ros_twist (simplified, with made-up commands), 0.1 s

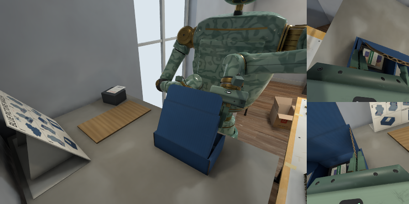R 469 -101 126, 93 -8 -35, -11 -99 -5, 2. L 471 97 158, 58 2 -82, 9 -100 4, 2. Base. Camera 915 194 474, -67 -57 -48, -62 78 -5

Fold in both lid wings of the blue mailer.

right_twist: {linear: {x: -0.003, y: -0.015, z: -0.054}, angular: {x: -0.17, y: -0.61, z: 0.24}}
right_gripper: {position: 0.000}
left_twist: {linear: {x: -0.023, y: 0.012, z: -0.059}, angular: {x: 0.14, y: -0.62, z: -0.25}}
left_gripper: {position: 0.000}
cmd_vel: {linear: {x: 0.000, y: 0.000}, angular: {z: 0.00}}
